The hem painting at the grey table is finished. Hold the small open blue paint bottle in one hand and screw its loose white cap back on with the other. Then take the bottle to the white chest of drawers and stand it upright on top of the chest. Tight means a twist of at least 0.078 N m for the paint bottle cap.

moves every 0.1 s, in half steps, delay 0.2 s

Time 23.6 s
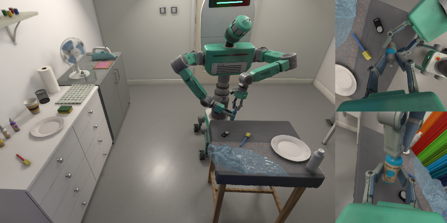C536 R606727537582529450458471414033e514644585 L610713539477595478451508587029e701646579

L504494505
L507480506
L511460511
L523438518
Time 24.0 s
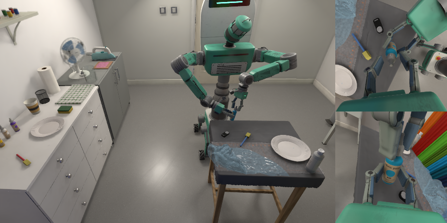C536 R606727537582529451459471414033e514644585 L610713539477595478451509587041e701646579

R502494504 L540428527498500501500
R499488509502502499500 L564428533494498501500
R497480514505506496500 L584442538490498502500
R492468523507510491500 L597458539488498503500
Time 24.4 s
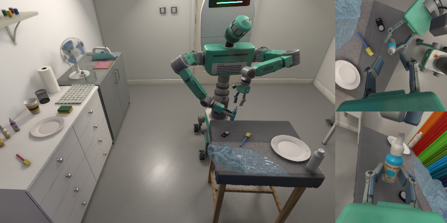C536 R606727537582529451459471414033e514644585 L615702542477595477451509587041e707640582

R488458529508512488500 L603472539487498501500
R484450535510516487500 L605482538489498500500
R484446539511518485500 L607486537489496500500
R483444542513518484500 L607490537487496501500
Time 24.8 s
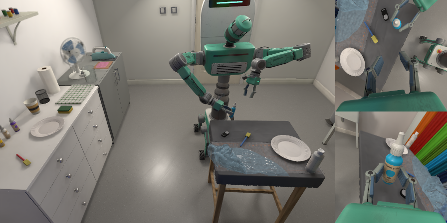C536 R604722541580527447451477416033e511641588 L634693550476592469450516585041e728633590

R482444540513518484500e477472527 L605492538487498501500
R482446538511516485500e479472526 L597494535489498500500
R484452535509514485500 L581496526492498501500
R489464526506512489500 L556496520496498500500
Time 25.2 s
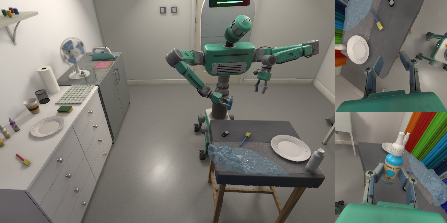C536 R600710549575523438439491422033e505634594 L656691557476588460448523582041e750635604

R494476516504508494500 L533498512497498499500
R496488506 L513498505
R497496503501500497500
hold
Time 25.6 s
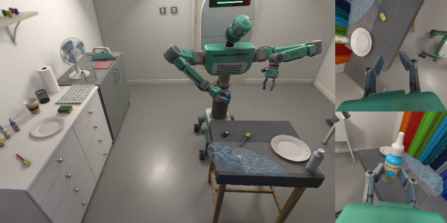C536 R598703555571521433431500427033e501630598 L670690561475586455447527580041e762638615

hold
R498496501
hold
hold
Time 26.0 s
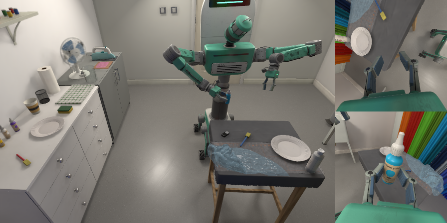C536 R598703555571520433431501427033e501630598 L670690562476586455447527580041e762638615

L498496501
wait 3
B501496497
B504488492
R496498502 B508477485
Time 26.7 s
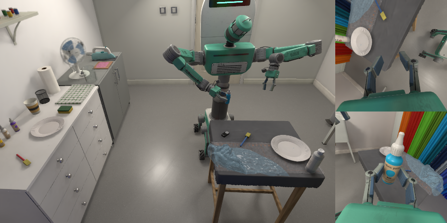C536 R598703555571520433431501427033e501630598 L670690561476586455447527580041e762638615

B511466479
B513456473
B515449467
B517443463
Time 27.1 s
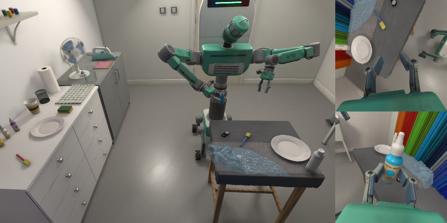C536 R582703552568521429428501431033e488631601 L655691555473586456451526583041e750638606

B519439460
B519437458
B519436457
B519436458
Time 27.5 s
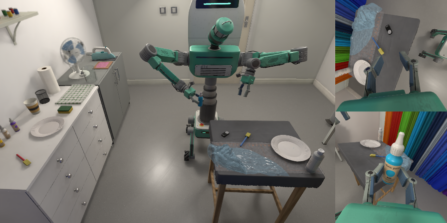C536 R542703550560520422420501439033e457631609 L615690545469586460460527588041e718637585

B519439460
B517443462
B515449466
B513456471
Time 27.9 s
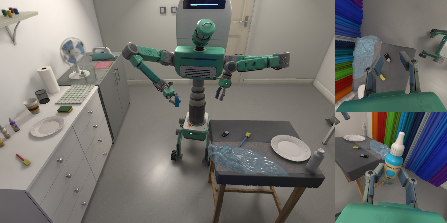C536 R501703553550520416414502450033e424631621 L572690539464586464472527592041e680638567

B511465476
B508474482
B505485490
B503494496
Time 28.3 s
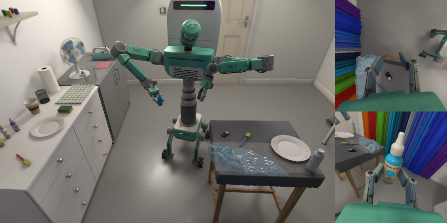C536 R473703559543520412410502457033e402630633 L543690539462586467479527594041e652638556

B505500497
B510501495
B518500492
R496500500500500500500 L494498501 B525499489
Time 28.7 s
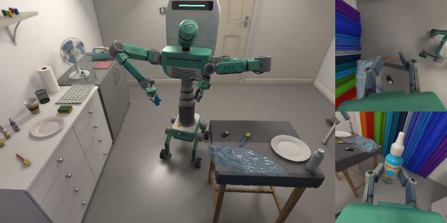C536 R470703559541520411409501458033e397630635 L540690538461586467480527594041e647639554

B531498485
B537498482
B543499479
B549500476
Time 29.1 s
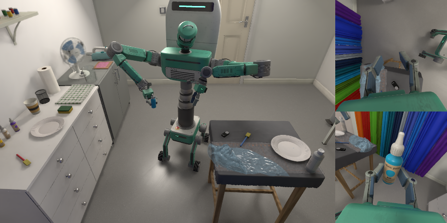C536 R462703550537521410408501462033e392630631 L530690527459586469484527595041e638638541

B554499474
B558499472
B562498469
B566498467
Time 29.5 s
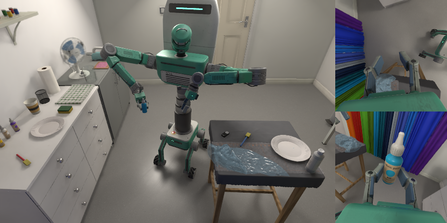C536 R446703536531521407405501469033e383630622 L512690508457586472491527596041e621638515

B569498466
B571498466
B572498465
B573497464
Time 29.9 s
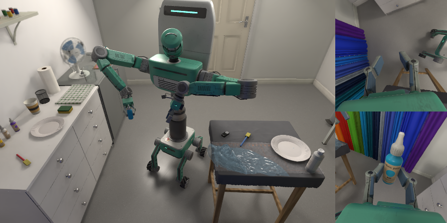C536 R423703520522521405402501478033e369630612 L486690485455586476501527596041e596638482

B574497463
B574497464
R497498503 B573498464
B571498465
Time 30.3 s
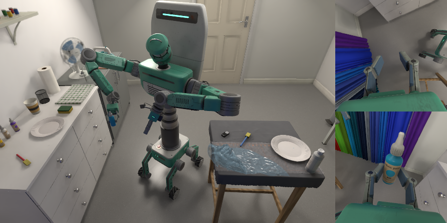C536 R395703504511521403401501489033e352630601 L455690463453586481511527596041e564638448

B569498466
B566498468
B563498469
B559498471
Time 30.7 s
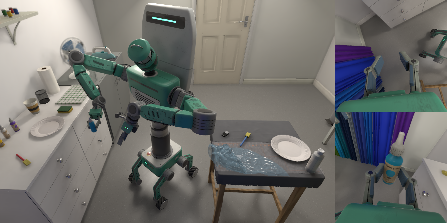C536 R368703492501521402400501499033e334630593 L422690445451586486521527594041e529638419

B554499473
B549499476
B544499479
B538499481
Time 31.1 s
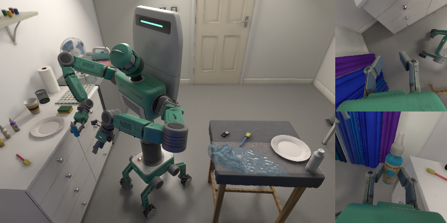C536 R344703484493521402400501507033e319630588 L394690432450586491529527592041e498638397

B531500484
B525500487
B519500491
B512500494
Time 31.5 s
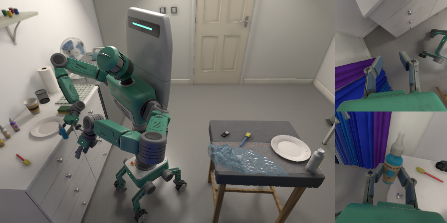C536 R329703480488521403401501513033e308630585 L377690426450586493534527590041e476638384

B505500498
hold
hold
hold
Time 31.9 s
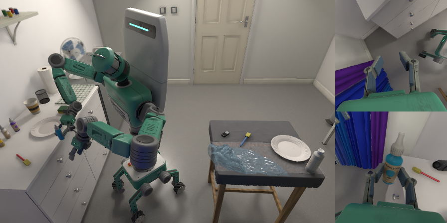C536 R325703479486521403401501514033e305630584 L372690424450586494535527590041e469638380

hold
hold
hold
R487498501500508500500
R472498501500516500500
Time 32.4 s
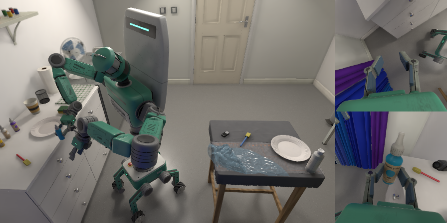C536 R325703479486521403401501514033e305630584 L372690424449586494535527590042e469638380

R454498500500526500500
R444500500498534501500
R437502501498538501500
R435504500500538500500e503500462
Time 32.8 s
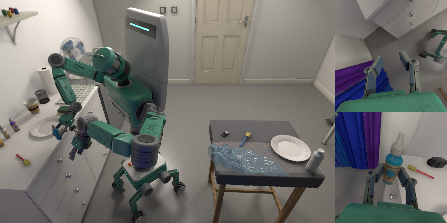C536 R319703479476521405403501525033e305630582 L372690424449586494535527590042e469638380

R435506500500538500500
R437508501498538501500
R437514501498540501500
R439520500500540500500
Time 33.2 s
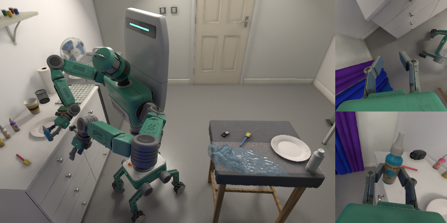C536 R307704479454520413412501547033e305630575 L372690424449586494535527590042e469638380

R446526501500536500500
R453532503498532501500
R463540500498520501500e495538463
R474546500e493536475
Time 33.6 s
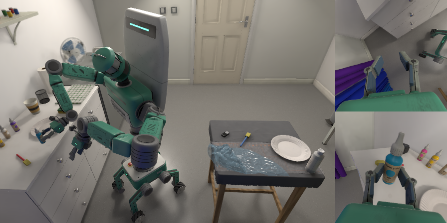C536 R292709479430520432431501572033e304635566 L372690424449586494535527590042e469638380

R486536502
R495524504
hold
R501500502
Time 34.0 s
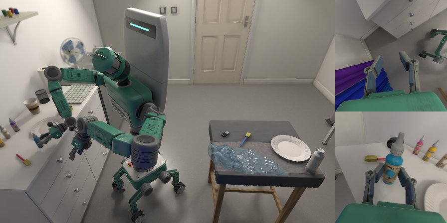C536 R286718478424519438437502578033e303643561 L372690424449586494535527590041e469638380

hold
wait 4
R500496504
hold
hold
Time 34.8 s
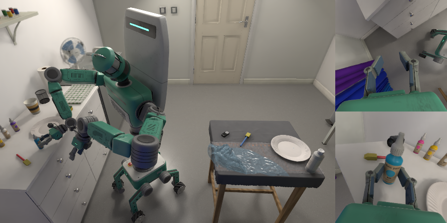C536 R286720479424519438437502578033e303644561 L372690424449586494535527590041e469638380

hold
R499500503
R499504503
R501508502
R501508502
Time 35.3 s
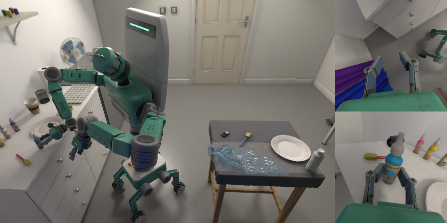C536 R286720479424519438437502578033e303644561 L372690424449586494535527590041e469638380

R502508504
R502506504
R501508502
R501498502500500500500
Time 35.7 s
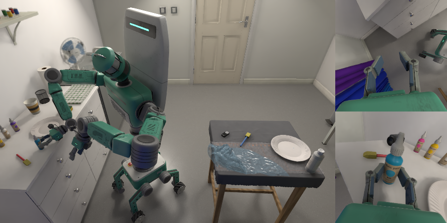C536 R285722479424519438437502578033e302646560 L372690424449586494535527590041e469638380

hold
hold
hold
hold
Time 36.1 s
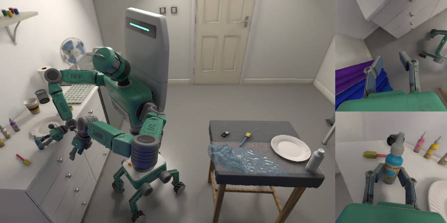C536 R285722479424518438437501578033e302646560 L372690424449586494535527590041e469638380

hold
R501498502502500499529
hold
hold
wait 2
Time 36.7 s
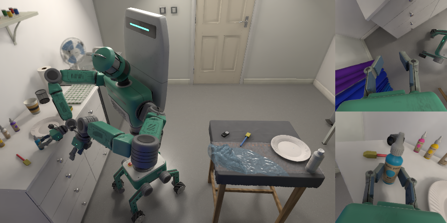C536 R285722479424519438437501578034e302646560 L372690424449586494535527590041e469638380

hold
R505496507
R518494516
R535490531
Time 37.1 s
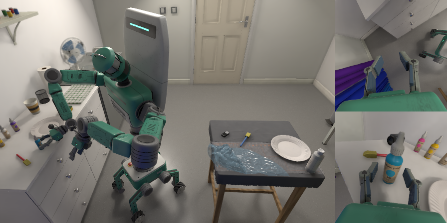C536 R286722479424519438437501578062e302646560 L372690424449586494535527590041e469638380

R559478551
R572464563e503480516
R570454562e505472517
R559450551e505472517
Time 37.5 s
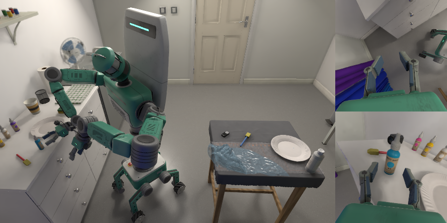C536 R295719487424520438437501578062e302645563 L372690424449586494535527590041e469638380

R541458535
R524470520
R510484509
hold
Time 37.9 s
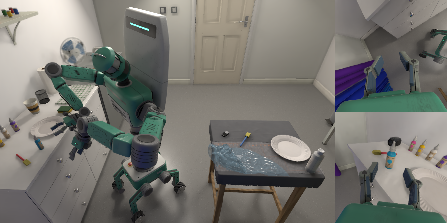C536 R306711496424520438437501578062e303639567 L372690424449586494535527590041e469638380

hold
hold
hold
hold
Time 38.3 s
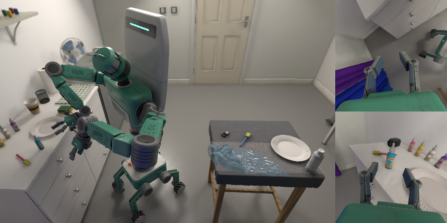C536 R307710496424519438437501578062e303638567 L372690424449586494535527590041e469638380

hold
hold
hold
hold
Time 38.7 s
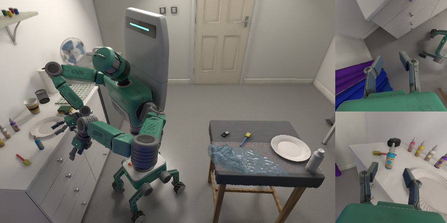C536 R307710496424519438437501578062e303638567 L372690424449586494535527590041e469638380

done
